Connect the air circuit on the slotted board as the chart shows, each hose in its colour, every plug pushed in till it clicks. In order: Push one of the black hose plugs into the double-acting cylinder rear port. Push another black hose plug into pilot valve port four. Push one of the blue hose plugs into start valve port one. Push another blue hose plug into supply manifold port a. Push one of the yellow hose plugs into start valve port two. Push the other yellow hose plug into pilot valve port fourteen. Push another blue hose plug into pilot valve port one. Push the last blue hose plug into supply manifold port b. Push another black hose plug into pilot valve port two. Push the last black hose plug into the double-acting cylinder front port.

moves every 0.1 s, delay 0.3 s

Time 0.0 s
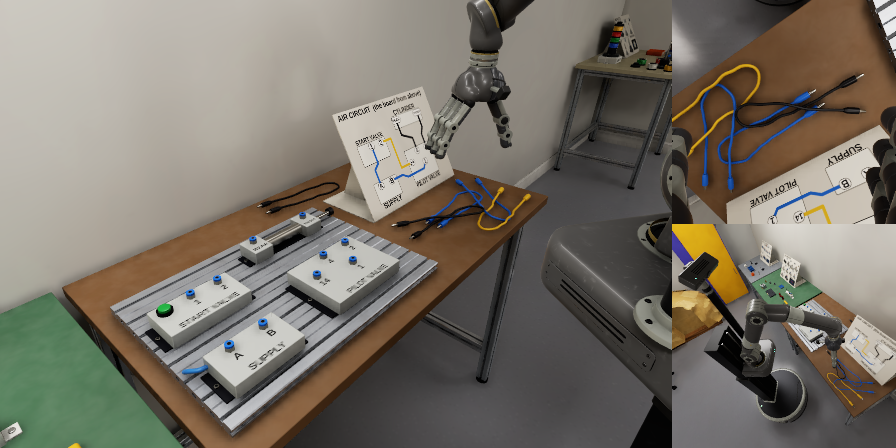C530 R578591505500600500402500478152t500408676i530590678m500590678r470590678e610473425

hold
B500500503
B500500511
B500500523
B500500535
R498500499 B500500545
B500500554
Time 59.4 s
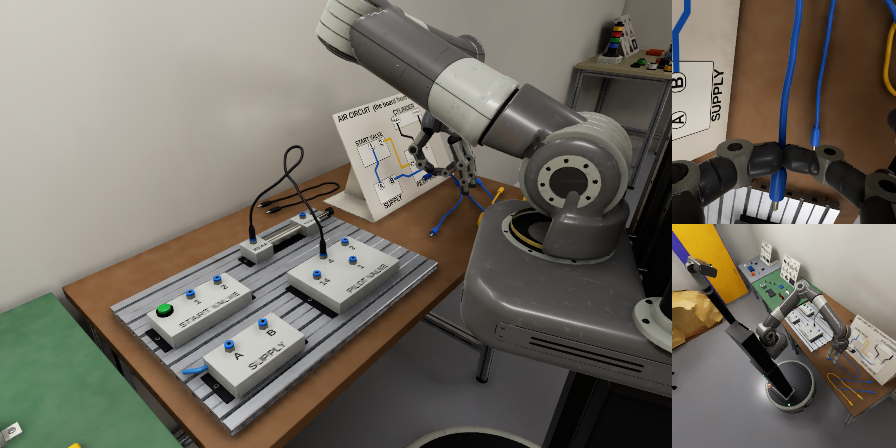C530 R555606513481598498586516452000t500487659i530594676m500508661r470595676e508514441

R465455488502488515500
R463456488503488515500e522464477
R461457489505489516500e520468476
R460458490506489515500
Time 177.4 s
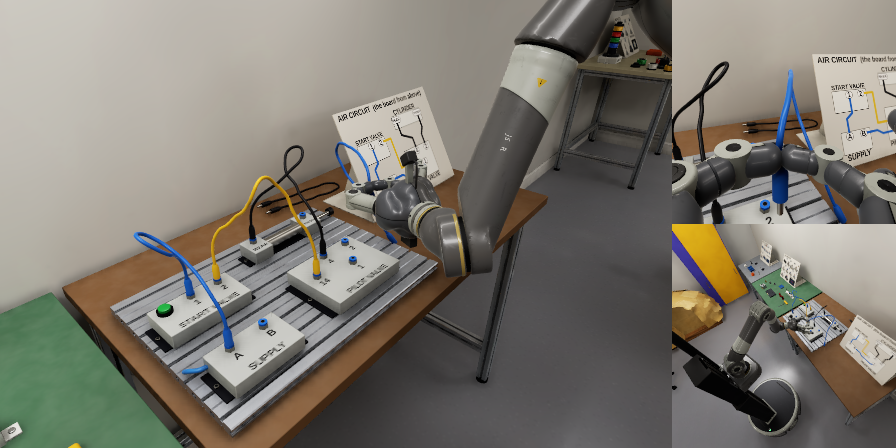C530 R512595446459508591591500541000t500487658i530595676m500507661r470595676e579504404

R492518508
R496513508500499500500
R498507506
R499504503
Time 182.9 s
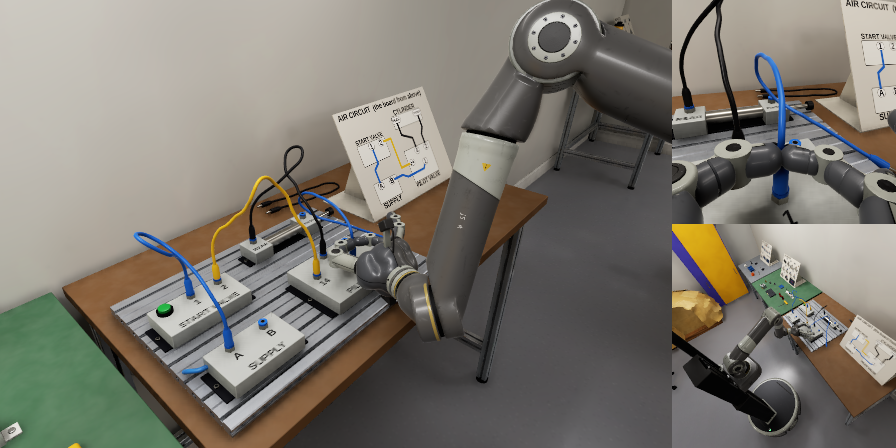C530 R507622445458511590590500543000t500487658i530595676m500507661r470595676e569524407

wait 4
R500504499t500510493i500507497m500483487r500506497
R501508499499500499500t500498497i500519490m500500495r500517491
R501507499t500489500i500524486m500514498r500523486
R501506499t500488501i500522485m500516499
Rt500487503i500514489m500517502r500513490
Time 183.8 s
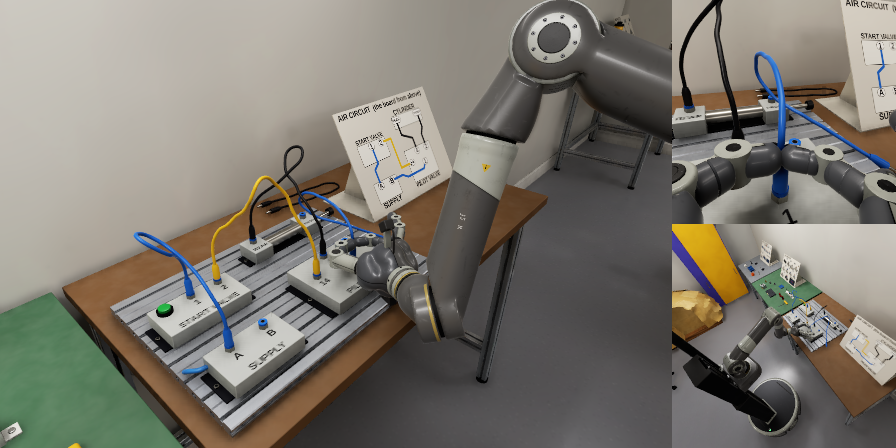C530 R507623445458511590590500543000t500486658i530601673m500508661r470600674e569525407

R500506498t500487503m500508501r500510492
Rt500496500
Rt500500499m500499500
hold
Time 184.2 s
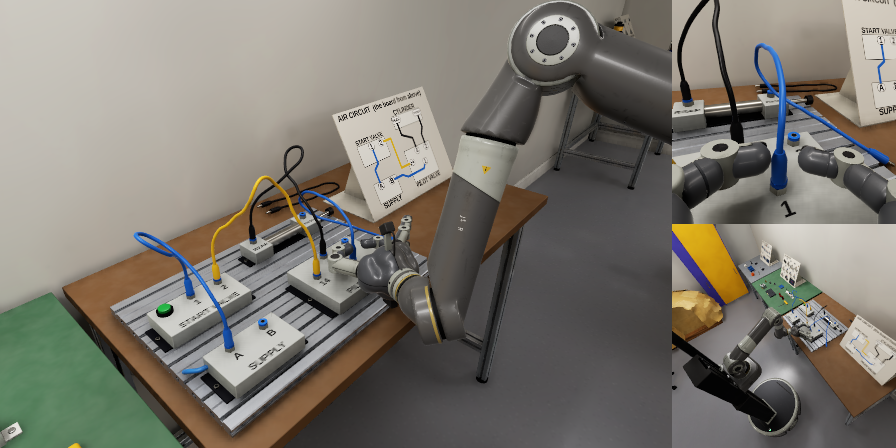C530 R507624444458513590590500543026t500474659i530623658m500524660r470621660e569525407

Rt500502500
R500499500
R500498500
R501497499
R501496497
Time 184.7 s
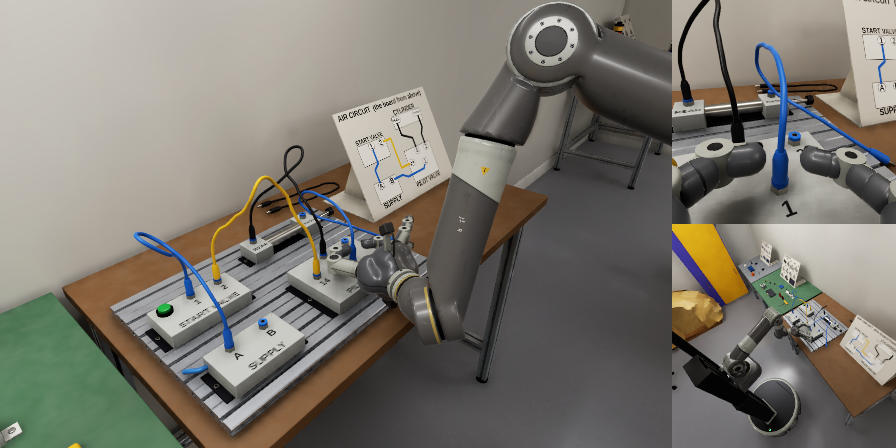C530 R507624444458512590590500543025t500474658i530624657m500523660r470625657e569525407

R502494494
R504492492
R506486490
R507481488
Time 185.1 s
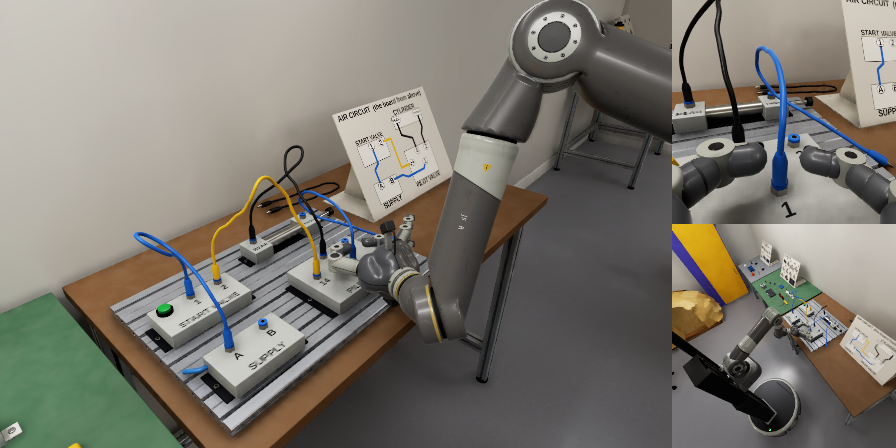C530 R508622442458513590590500543025t500475658i530624657m500523660r470625657e569523406

R506478487498499499500e511477498
R505479489495497498500
R506482493492495496500
R506486495489493494500
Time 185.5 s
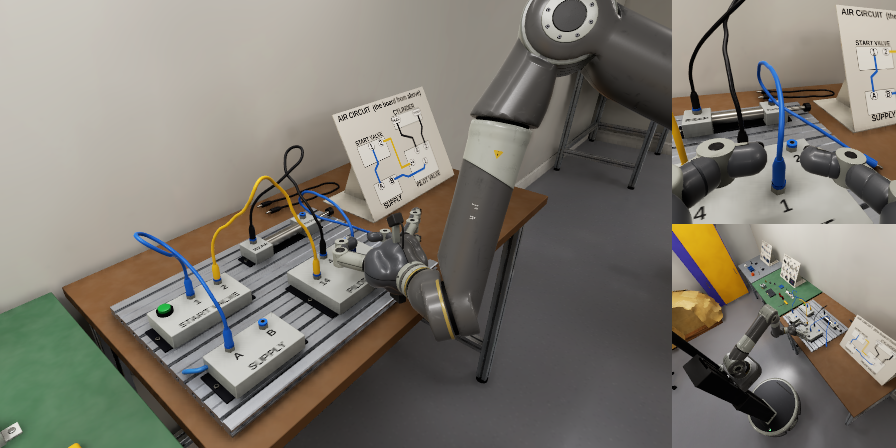C530 R511615438457514589590500544025t500475658i530624657m500523660r470625657e572515404

R507493497486491491500
R509499499485488489500
R512501501485486489500
R515501502485485489500e553468512
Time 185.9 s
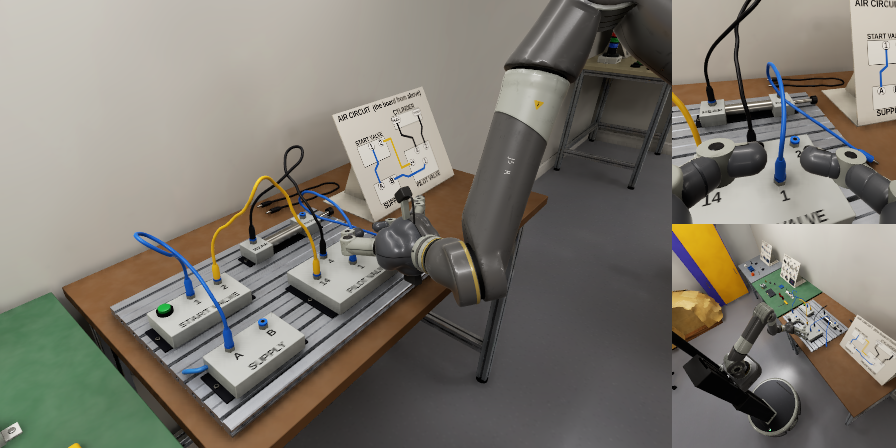C530 R513609435451532581585500552025t500475658i530624657m500523660r470625657e585500408

R518500504486483489500
R520499506488482489500
R523498510490482489500
R525497514491481489500
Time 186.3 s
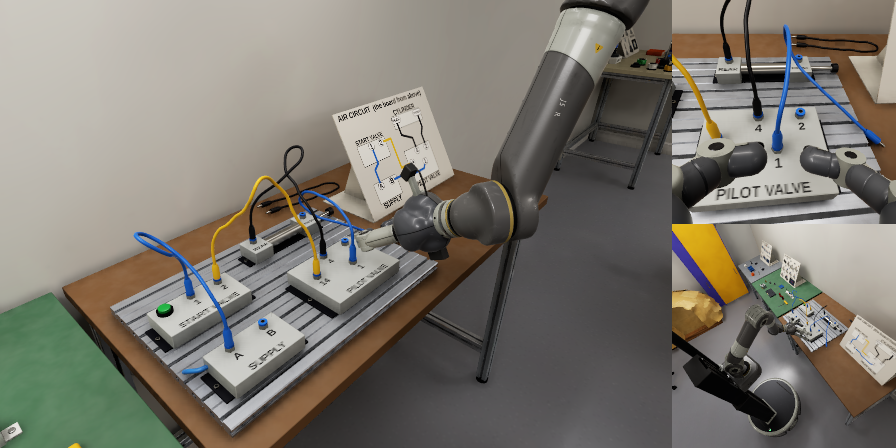C530 R520610436441558557569500572025t500475658i530624657m500523660r470625657e607487413

R526497520493480489500
R526498525494480489500
R523501531495480489500
R521503537497480489500
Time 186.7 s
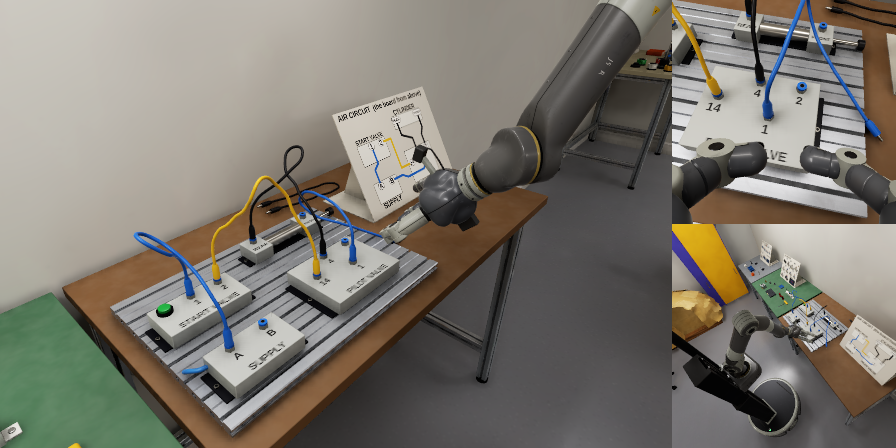C530 R530609440439571535549499587025t500475658i530624657m500523660r470625657e627478411

R517506542498480488500
R512509545499480487500
R506512547501481486500
R503516548502483485500
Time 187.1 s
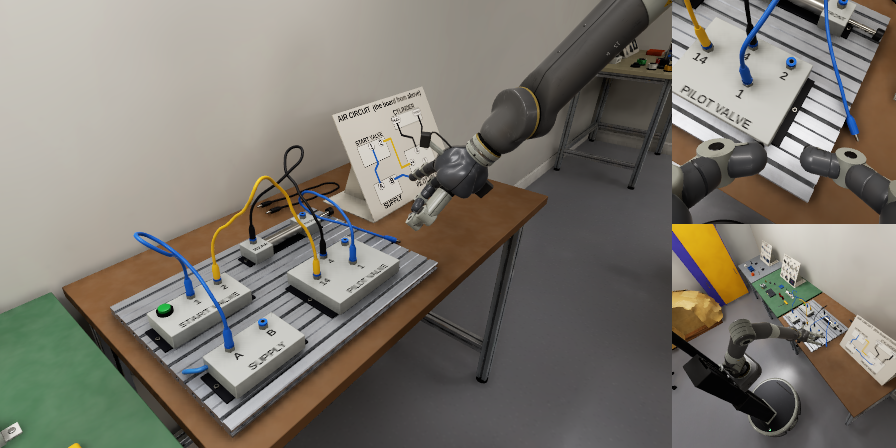C530 R539611455445582514520497598025t500475658i530624657m500523660r470625657e637480417

R500519543502485486500
R497522536503488488500
R496522527503492491500
R495519518503495494500
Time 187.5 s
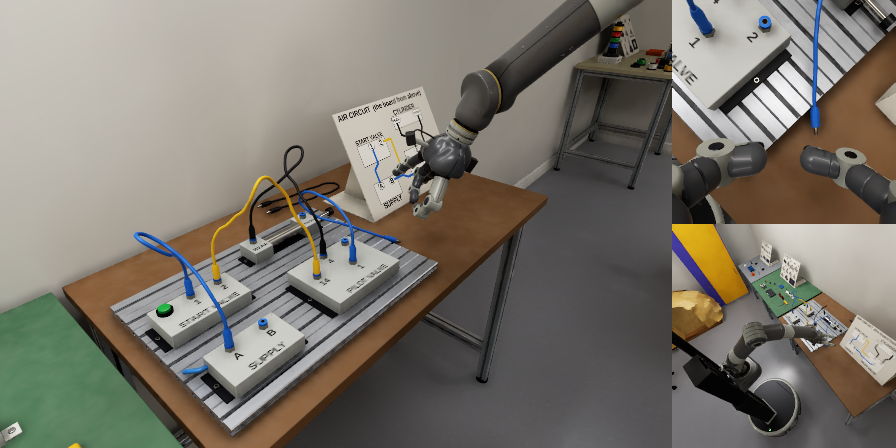C530 R541618475461592502491494599025t500475658i530624657m500523660r470625657e628491427

R496514510502497496500
R498510503
R499506500
hold
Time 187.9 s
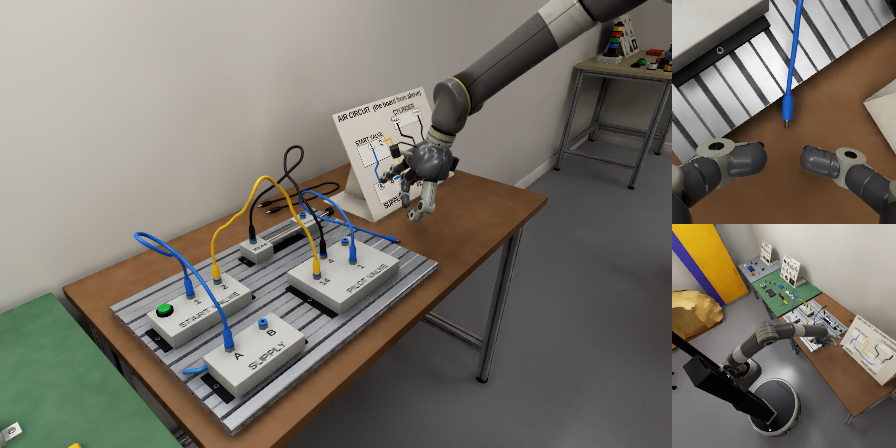C530 R540626484471596501481493598025t500475658i530624657m500523660r470625657e619500432

hold
R494502499
R487505498500501500500
R479510497500503499500
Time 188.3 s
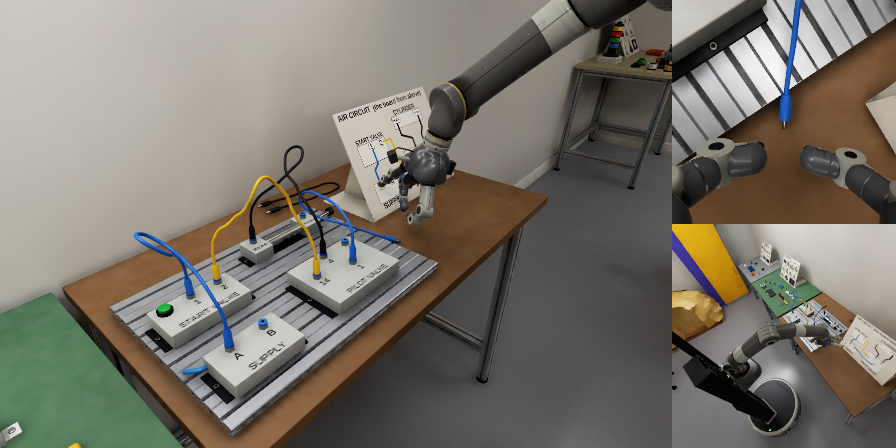C530 R539628484471596502481492598025t500475658i530624657m500523660r470625657e619501432

R472513497501503499500
R472517497501502499500
R479520498500502500500
R487519499
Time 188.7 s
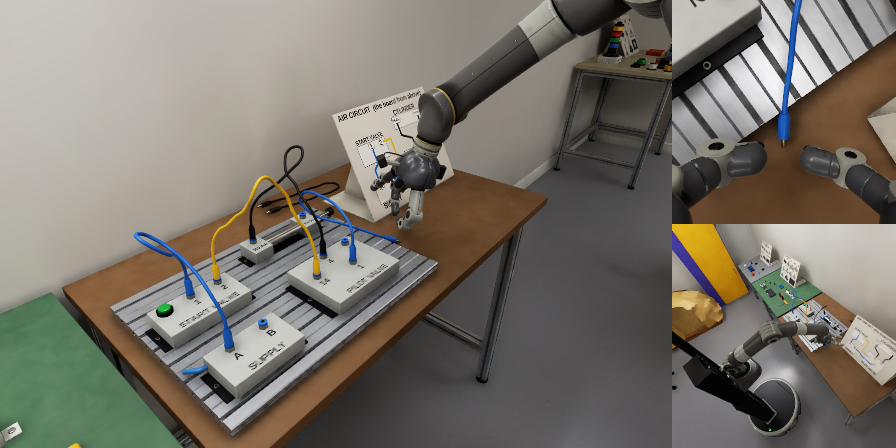C530 R531632483472596503484492598025t500475658i530624657m500523660r470625657e611505432

R493516500
R496510500501500500500
R499506500
hold
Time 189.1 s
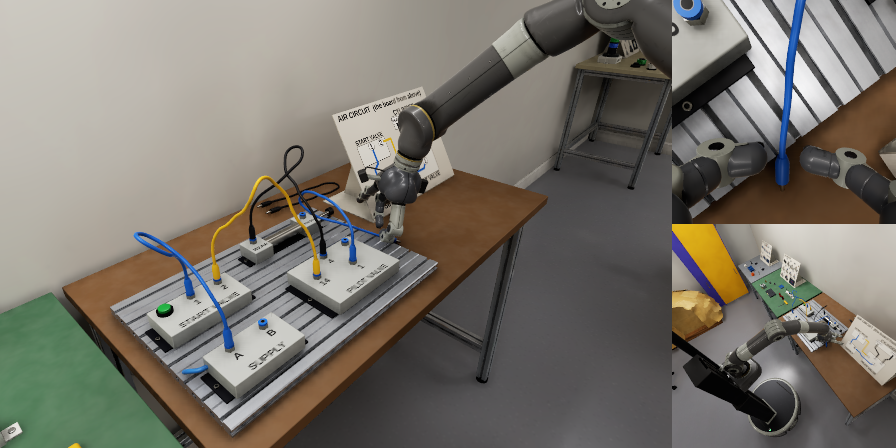C530 R524641483473596503485493599025t500475658i530624657m500523660r470625657e604512434

R500500500
hold
R500500500
R500500500
R500500500500500501500
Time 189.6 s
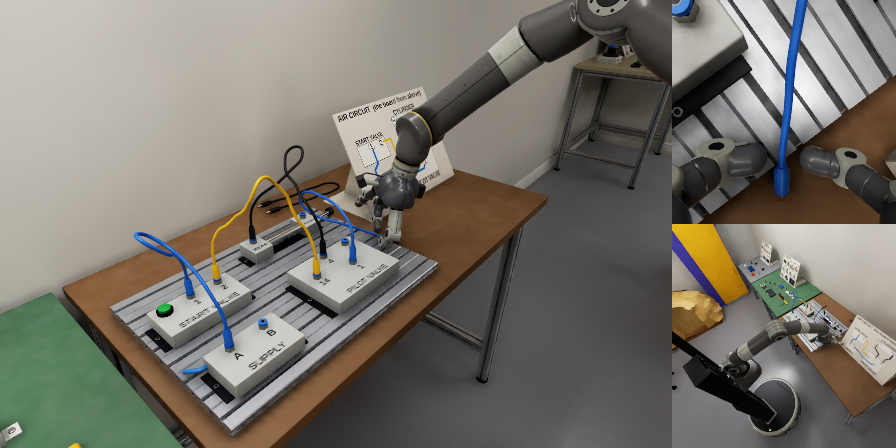C530 R524642483473596504485492599025t500475658i530624657m500523660r470625657e603513434

R499500500500501502500
R499500500499501504500
R498500500499501504500
R499501500500501503500
R498501500500500503500
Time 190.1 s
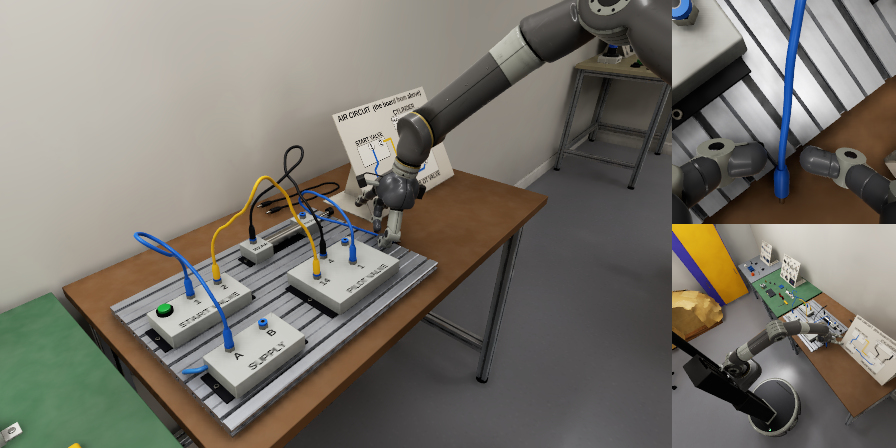C530 R523642483470595503487492599025t500475658i530624657m500523660r470625657e605513435

R499500500
hold
hold
Rt500504500m500496500
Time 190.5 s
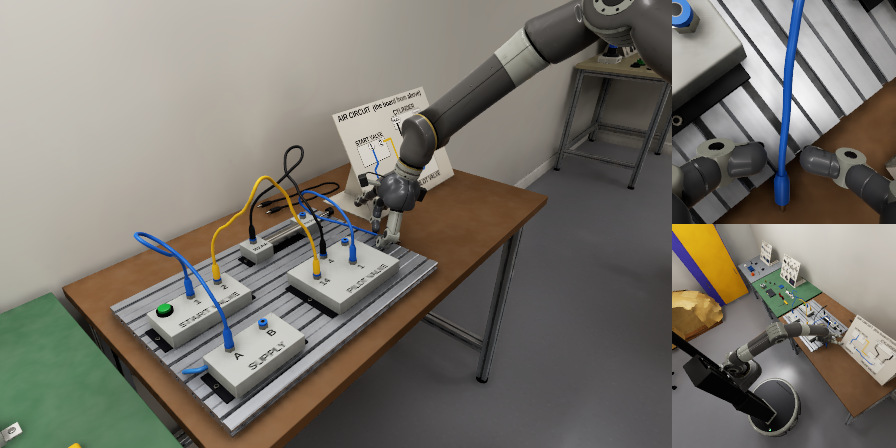C530 R522642483466594503487492599025t500475658i530624657m500523660r470625657e607514436

Rm500495500
Rt500504500
Rt500504500m500495500
Rm500495500
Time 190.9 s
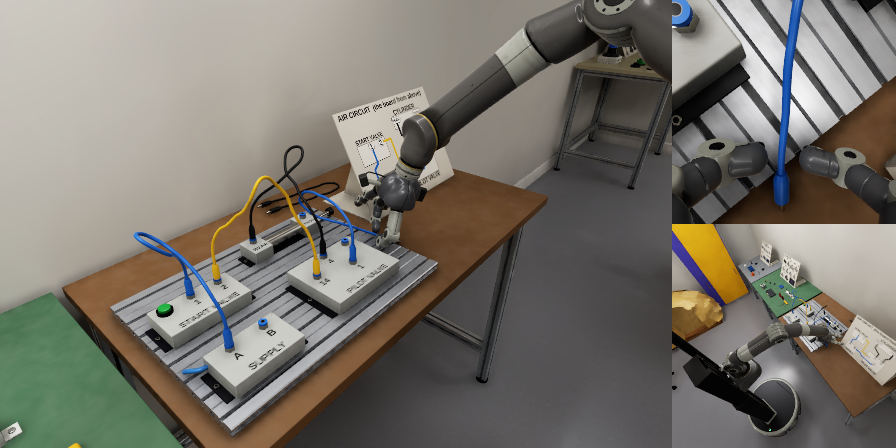C530 R522642483466594503487492599020t500477658i530624657m500520660r470625657e607514436

Rt500503500m500495500
Rt500504499m500495500
Rt500504499m500495500
Rt500504499m500495500
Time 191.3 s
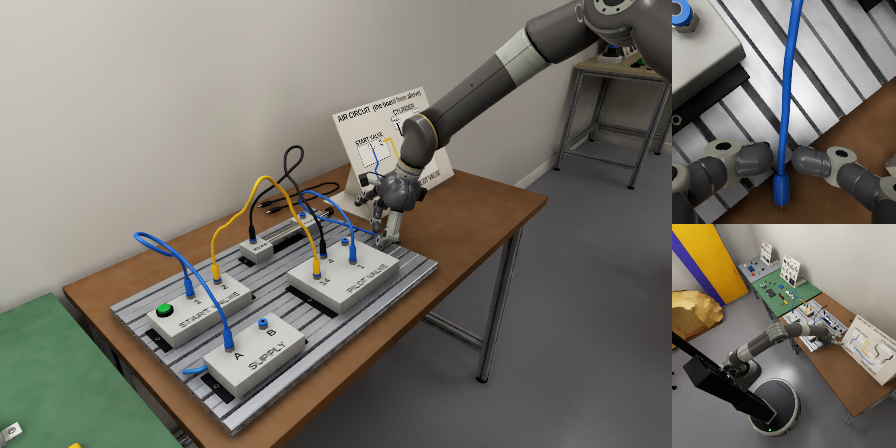C530 R522642483466594503487492599010t500480658i530624657m500514660r470625657e607514436

Rt500504500m500495500
Rt500504500m500495500
Rt500505500m500495500
Rt500505499m500494499
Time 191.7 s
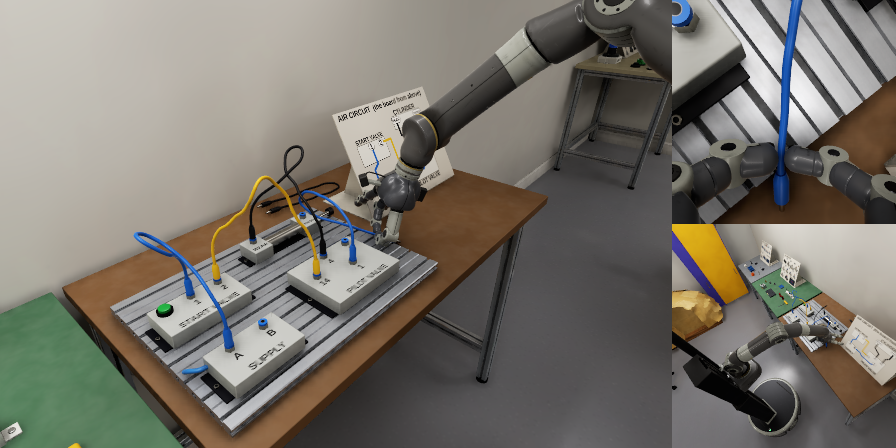C530 R522642483466594503487492599002t500484658i530624657m500509660r470625657e607514436

Rt500503498m500495497
Rt500509494i500495505m500486491r500497503
R500499500t500514491i500493506m500478485r500493506
R501498500t500516490i500493506m500476483r500491508
